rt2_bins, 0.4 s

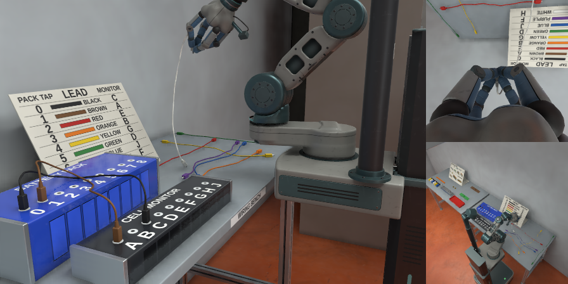R 474 -11 383, 70 -11 -70, 57 69 46, 3, tips 0 -5 157, 10 0 158, 0 17 155, -17 0 155. Base. Camera -119 1043 360, 45 -87 -23, -89 -46 -1

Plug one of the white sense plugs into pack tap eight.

0 135 188 83 130 148 134 255 128 128 128 128 128 128 128 128 128 128 128 128 128 128 128
